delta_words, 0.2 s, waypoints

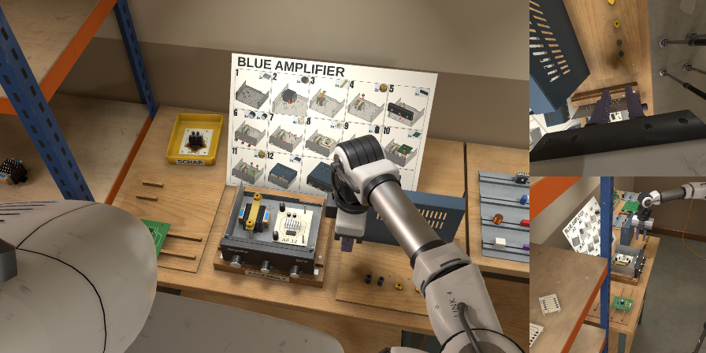R 117 839 535, 0 100 1, -21 1 -98, 26. Base. Camera 961, -3 77 63, 100 4 0

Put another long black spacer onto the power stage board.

R right 24 down 12 near 22 tipaway 0 B500500500
